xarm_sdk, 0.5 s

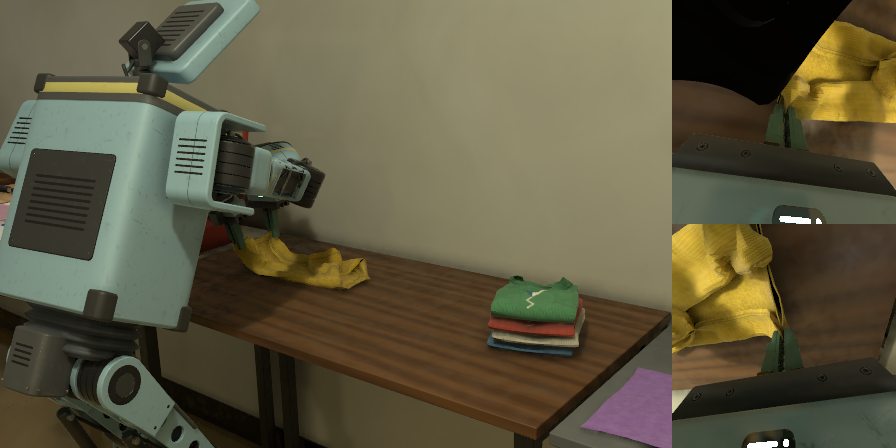R 561 37 851, 3 -9 -100, 14 99 -9, 4. L 432 50 852, 26 -13 -96, -16 -98 9, 5. Base. Camera -1059 -1231 1408, 81 53 -26, 54 -84 -5
right.set_servo_cartesian([561.1, 36.9, 850.6, -175.1, 2.5, 172.2])
right.set_gripper_position(31)
left.set_servo_cartesian([431.9, 50.0, 851.8, 174.3, -15.8, -7.9])
left.set_gripper_position(36)
base.move(0.0, 0.0, 0.0)

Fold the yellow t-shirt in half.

right.set_servo_cartesian([557.6, -10.1, 897.0, -179.1, 1.5, 172.1])
right.set_gripper_position(5)
left.set_servo_cartesian([426.9, 3.2, 898.5, 178.5, -14.5, -8.6])
left.set_gripper_position(49)
base.move(0.0, -0.1, 0.0)
